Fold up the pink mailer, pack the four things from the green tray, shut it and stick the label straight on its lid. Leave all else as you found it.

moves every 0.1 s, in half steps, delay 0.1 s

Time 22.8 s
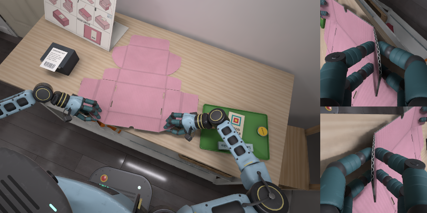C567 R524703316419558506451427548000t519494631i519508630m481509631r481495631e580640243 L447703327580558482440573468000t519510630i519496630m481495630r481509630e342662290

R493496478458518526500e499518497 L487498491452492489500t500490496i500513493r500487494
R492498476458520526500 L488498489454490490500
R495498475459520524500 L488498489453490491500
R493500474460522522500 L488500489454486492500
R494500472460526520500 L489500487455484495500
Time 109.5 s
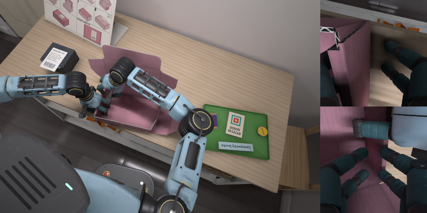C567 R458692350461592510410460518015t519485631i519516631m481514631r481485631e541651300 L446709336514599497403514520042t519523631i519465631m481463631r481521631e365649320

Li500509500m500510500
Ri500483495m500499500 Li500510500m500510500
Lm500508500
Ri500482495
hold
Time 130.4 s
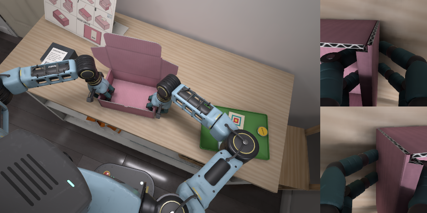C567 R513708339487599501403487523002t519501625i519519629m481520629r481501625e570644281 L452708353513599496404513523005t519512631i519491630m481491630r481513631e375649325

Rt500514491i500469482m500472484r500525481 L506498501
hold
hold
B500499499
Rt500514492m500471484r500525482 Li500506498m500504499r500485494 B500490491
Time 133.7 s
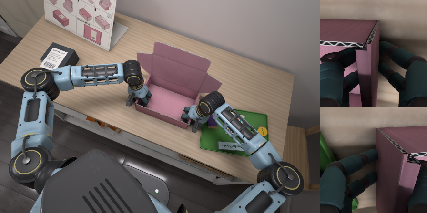C567 R551709325488599504408487537003t519500626i519519629m481519629r481501626e597645257 L493709348512599495408513537007t519514632i519491631m481491630r481514631e413649331

Lt500509499i500487500m500488500r500509499
Rt500512494i500467478r500521488 Lt500513499i500485500m500485500r500513499
Lt500513499r500513499
Lt500506500r500507500
Lt500499500i500497500r500501500
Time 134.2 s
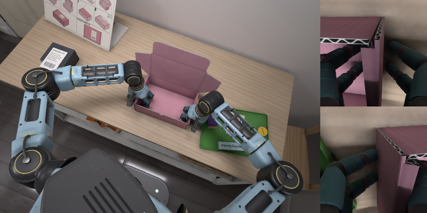C567 R550709325487599504408487537003t519500626i519519629m481520629r481501626e597645258 L494709348513599494408514538036t519529631i519476631m481477631r481528631e413649331

Lr500497500
Rm500468480r500519489
hold
Rt500511495 L498492499501498503500
L498480499505498507500
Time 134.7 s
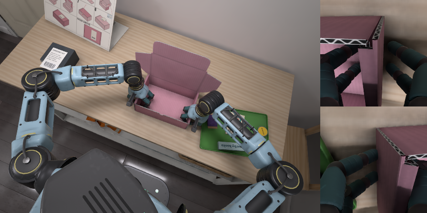C567 R550709325487599504408487536003t519500626i519519629m481520629r481501626e597645258 L494709348513599494408514538035t519526631i519475631m481475630r481527631e413649331

L499464497506496510500
L499450497
L499434497501498503500
L499424497497500496500
L498416499496500494500
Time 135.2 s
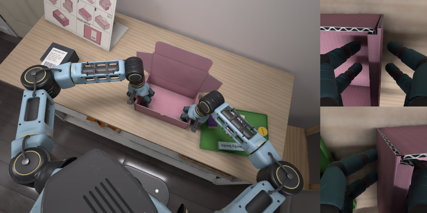C567 R550709325487599504408487536003t519500627i519519629m481520629r481501626e597645258 L494701348509600497407509536035t519526631i519475631m481475630r481527631e414646332

Ri500467476m500468479 L498414499496500491500
L498426499497500492500
L499454497
L499478497
hold
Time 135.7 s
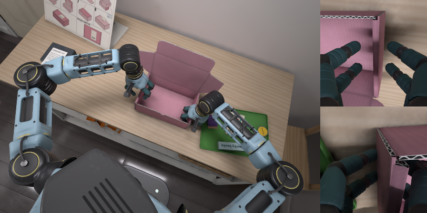C567 R550709325487599504408487536003t519500627i519519628m481520629r481501627e597645258 L493687348514599495408514536035t519526631i519475631m481475630r481527631e412641332

hold
hold
Rt500508496i500470480m500471482r500516491 L545492505497500496500t500495500i500505500m500505500r500495500e538492508
Rt500504499i500478488m500479489r500510495 L590488513497500492500t500498500i500501500m500501500r500498500
Rt500501500i500486493m500488494r500506497 L627484516497500489500t500496499i500507499m500506499r500493499
Rt500501500i500492496m500495497r500505498 L643486510496502487500t500499500i500504501m500504501r500499500
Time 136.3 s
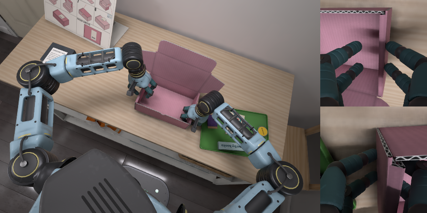C567 R550709325488599504408487537003t519499627i519518628m481519629r481500627e597645258 L498685349515599494408516536032t519525631i519477631m481477630r481526631e417640333

Rt500506496i500498500m500502501r500513492 L651494494495502479500t500499500r500499500
R485504503t500509495i500504502m500509504r500517491 L659508478495502475500t500501500i500504501m500503501r500499500
Rt500512494i500506502m500510504r500522490 L666518466495500470500t501500500i500505500m500504500r500501499e608520486
Rt500513494m500508502r500524490 L673526456494500468500t501487503i500503499m500503499r500488502e601524478
R504504502499500502500i500504501r500527490 L490502502499500502500t501470508i500507497m500507497r500470506e487500503
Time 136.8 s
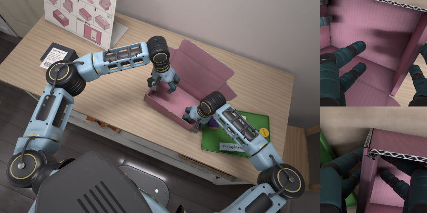C567 R552708324490599504408489538017t519485632i519518628m481520629r481478633e597644257 L523681352522597493410522537077t518575623i519482631m481482631r481569626e440639333

Lt502460511i500510495m500510496r500460508
R496506507501498503500r500537490 Lm500510496r500458508
R487502507 Lt501472506
L497504492i500503499m500503499r500477502
Rt500511495i500501500m500501500r500522492 L503506490i500501500
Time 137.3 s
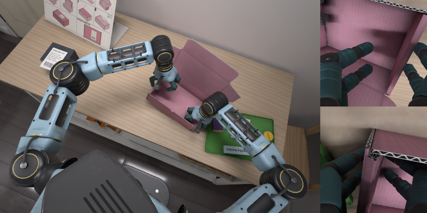C567 R555708323491600504408490539018t519488631i519522629m481524629r481481632e598644256 L521681353517598495409518538052t518560629i519493627m481492627r481554630e439638333

R485500503t500511496m500502500 L500512491496498494500
R484500505 L492518494497498496500
R481500506t500510496r500521492 L483522494
R478500507m500502501r500521493 L476528494498498499500
R478502507501496503500 L467532494498498499500
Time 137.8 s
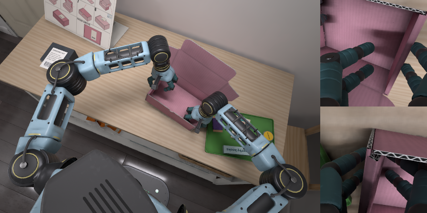C567 R554708324490599504408490539020t519488631i519524629m481526630r481482632e598644256 L519682353517598494409518537047t518557630i519493627m481493627r481550631e437639333

R478502507r500520493 L462538494497498501500
R478502507 L458540494499498502500
R478500507 L458540494499498502500
R480500508500498500500 L456542493499498502500
R481500506i500497500r500514495 L457542492499498502500
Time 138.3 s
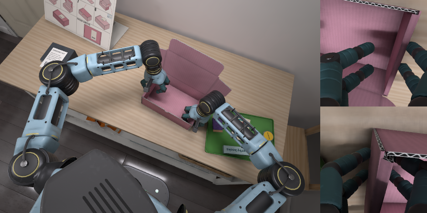C567 R552708325490599504408489537019t519491630i519525630m481527630r481486631e597644258 L510689353515599495408516536042t518551631i519493627m481493627r481546631e429642334

R482500504500496500500 L455542491501498503500
R482500504 L456540489500498504500t500490500i500504500m500503500r500484499
R484500505t500505498i500496499r500510496 L459540488500498504500t500491500i500505500m500505500r500486499
R486498506i500496499 L461532489498498504500t500491499i500506499m500506499r500487499
R487498504500498500500t500503499i500496499 L464528486498498504500t500492499i500507499m500507499r500487499
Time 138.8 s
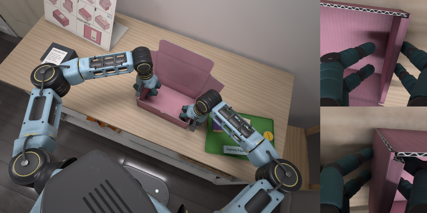C567 R549709326490599504407490536016t519493629i519525630m481527630r481491630e595645260 L502695353512599497407512535028t518540631i519496627m481495627r481536630e422645333

R487498504t500508499i500492498m500496499r500512497 L467524485498498504500t500492499i500508499m500508499r500488499
Rr500511497 L471522487498500504500t500492499i500508499m500508499r500489499
R489498503t500508498m500496499 L475520487498500504500t500493499i500507499m500507499r500490499
L480518490r500492500
R490500502 L484518492r500493500
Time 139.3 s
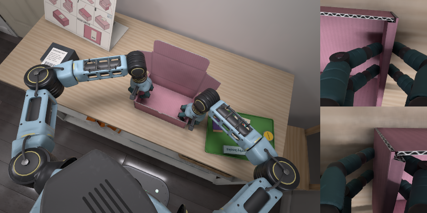C567 R548709326491599504407490535011t519496630i519523629m481524630r481494630e594645261 L496699351509600498407510534008t518529630i519505626m481504626r481525628e417646332

R492500503i500493498 Lt500498500
hold
hold
R492498503
R488498505501502498500t500510495i500485495m500491498r500513494
R486498506499502497500t500516491i500475489m500481493r500522487
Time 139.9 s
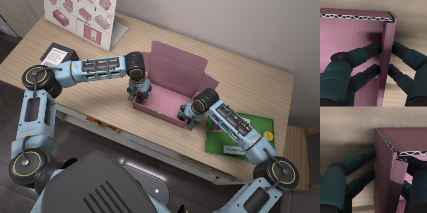C567 R547709326490599504407490535010t519497630i519522629m481523629r481496630e594645261 L494699351508600498406509534007t518528630i519505627m481504627r481525628e415646332

R483500507499502497500t500516490m500481493r500522486
Rt500519490i500476488m500483493r500525486
hold
hold
hold
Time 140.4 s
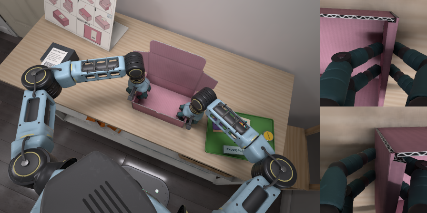C567 R546709327493600503407492536003t519498630i519518628m481518628r481498630e593645263 L494699351508600498406508534007t518529630i519506626m481505626r481527629e415646332

hold
Lt500499500i500501500m500501500r500496500
Lt500499500i500499500m500499500r500499500
Lt500502500i500498500m500498500r500502500
Lt500504500i500495500m500495500r500504500
hold
Lr500501501
Ri500475487m500481492r500522486 L500508496498500499500
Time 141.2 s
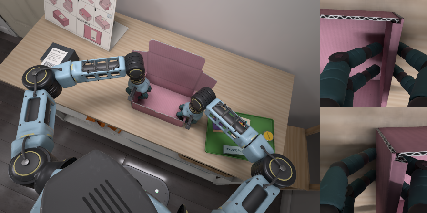C567 R546709327493600503407492536003t519499630i519518629m481519629r481499630e593645263 L494700351508600497406508534015t518534630i519503626m481502626r481532628e415646332

Lr500498501
L495506497r500497501
L489504499499502502500
L483504503t500498500r500496501
L479502505498504504500
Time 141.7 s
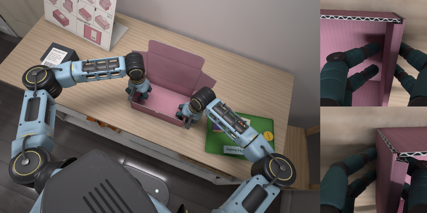C567 R545709328492600503407492536003t519499629i519519629m481519629r481499630e593645263 L493700351507600497406508534017t518534630i519501626m481500626r481533628e415646332

R496498498 L478496504
L479488505499504502500t500497500i500495501m500495501
L485476503t500495501i500481504m500481504r500499501e489484499
L491460504499502497500t500493501i500479504m500479504r500497501
L495442506497500492500i500481502r500495500
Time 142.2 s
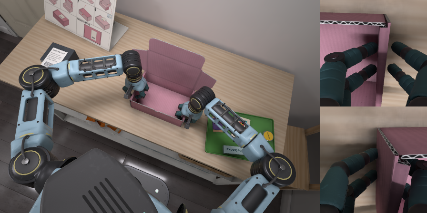C567 R545709328492600503407491536003t519500629i519520629m481519629r481500630e593645263 L489699352506600496407507536019t518531630i519496628m481495628r481530629e413645331

Rt500516491m500480491r500520488 L499428506495500488500i500487501m500488501r500496501
L501432507495500488500i500492501m500493501r500498501
Ri500473486 Lm500495501
hold
L500494500i500498500m500498500
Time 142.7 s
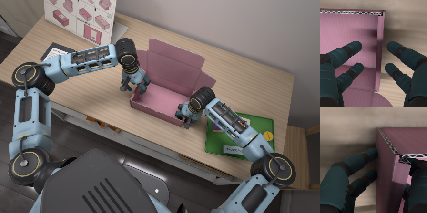C567 R545709328492600503407492536003t519500629i519520629m481519629r481500630e593645263 L489687353512599493408514536034t518526631i519476631m481476631r481526631e411641331

hold
Li500499500
R499498497502502501500t500514491i500478490m500482492r500518489 L506498496501500498500t500494500i500506500m500506500r500494500
R501500498503502504500t500512494i500483493m500487495r500514493 L543492500500500496500t500498500i500502500m500502500r500498500
R501502498503502508500t500510495i500486494m500490496r500510495 L584486503500500491500t500496499i500507499m500507499r500493499
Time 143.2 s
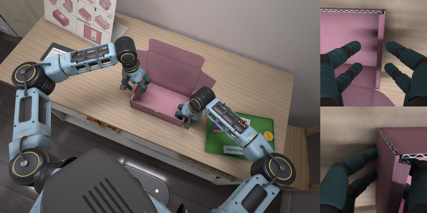C567 R545709328492600503407491537003t519500629i519520629m481520629r481500630e593645263 L490686353513599493408514536031t518523631i519476631m481476631r481524631e411641331

R501502498503502508500t500508496i500487495m500492497r500508496 L620482503498502486500t500495500i500505500m500505500r500495500
Rt500507497i500489496m500493498r500507497 L635484500499502484500t500496500e603498510
Rt500506497i500489496m500494498r500506497 L638492490498500481500t500496501i500504501m500504501r500496501e601496505
Ri500490496m500494498 L636500480498500479500t500496500i500504500m500504500r500496500
Rm500495498r500505497 L635504473498500477500t500497499i500504499m500505499r500496499
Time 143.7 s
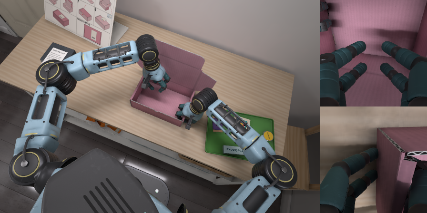C567 R545709328489599505408488538005t519500630i519521629m481521629r481500630e594645262 L514684354522597491410523537019t518518631i519482631m481483631r481518631e428641334

Rt500505497i500489496 L635508468499500475500t500499500i500501500m500501500r500499500
Rt500505498r500505498 L632518466498500477500t500497499i500505498m500505498r500495498
Rm500495498 L622530464498500481500t500501500i500499500m500499500r500501500
Rt500504498r500504498 L586526472t500497499i500504499m500505499r500496499
L548516482t500501501i500498501m500498501r500502501
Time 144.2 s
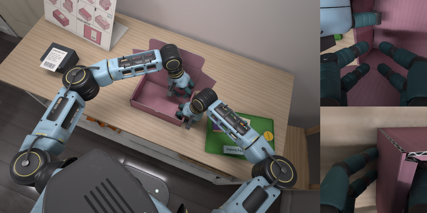C567 R545709328489599505408488538005t519501630i519522629m481522629r481500630e594646262 L541687348535593489414536536013t518515630i519486630m481486630r481514630e447644331

Lt500497499i500504499m500504499r500496499
Lt500495498i500508497m500508497r500492497
Lt500501501i500499501m500498501r500501501
hold
hold
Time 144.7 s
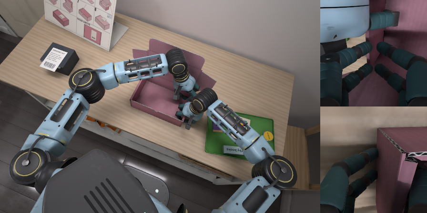C567 R545709328488599505408488538005t519500630i519522629m481522629r481500630e594646262 L545689346536593490415538536007t518513630i519490629m481490629r481510629e451645330

Lt500501500
L496498500
Lr500501500
L496498500
hold
hold
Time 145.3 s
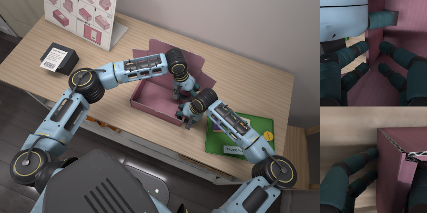C567 R545709328488599505408488538005t519500630i519522629m481522629r481500630e594646262 L544689347537593490415538536013t518515631i519486631m481486631r481515631e451645330

L496506498
L498512499500502500500
L498518499
L498518499
L496518498
L494518499
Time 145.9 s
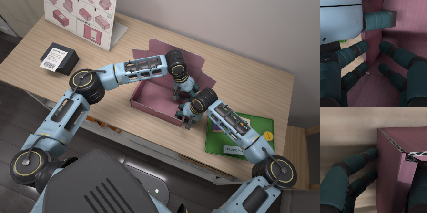C567 R545709328488599505408488538005t519500630i519522629m481522629r481500630e594646262 L544691347536593489415538537013t518515631i519486631m481485631r481515631e451646330

L493522501
L493526501
Le498502499
L496524498
Li500505500m500503499
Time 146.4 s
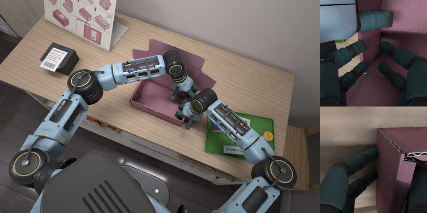C567 R545709328489599505408488538005t519500630i519521629m481522629r481500630e594646262 L543692347538592488416540537017t518515631i519481631m481482632r481515631e450647330

Li500506500m500504499
Li500507500m500505499
Li500508500
Lm500506499
Li500509500
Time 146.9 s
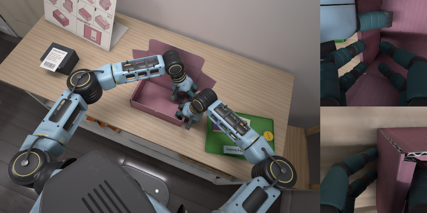C567 R545709328489599505408488538005t519500630i519521629m481522629r481500630e594646262 L543692347538592488416540536017t518515631i519481631m481482632r481515631e450646330

Li500510500m500507498
Rt500503499i500495498m499497499r500503498 Li500510500
Rt500502500i500496499m499499500r500503499 Li500511499m500507498
Ri500497499m499500500r500502499 Li500511499m500507498
Ri500495499m499500500 Li500512499m500507498
